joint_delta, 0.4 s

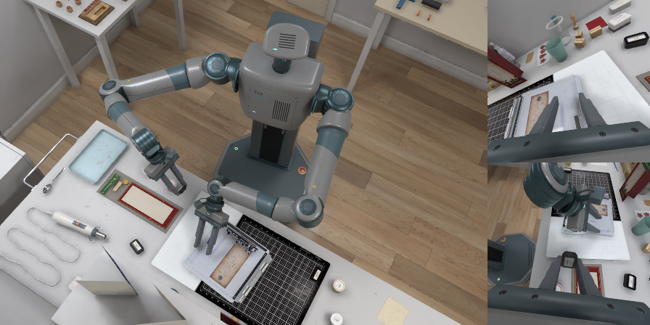R joints 63 61 -51 123 -84 80 -16, 523 -232 146, 14 48 -86, 96 -28 0, 35. L joints 83 7 -100 101 -146 89 77, 684 -73 46, 73 2 -68, -27 -91 -31, 51. Torso joints 612. Base. Camera 1116 173 1676, -45 -12 -88, -34 94 4

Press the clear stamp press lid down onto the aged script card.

R500499500501499500501491 L495497498497496498502499 B500500500
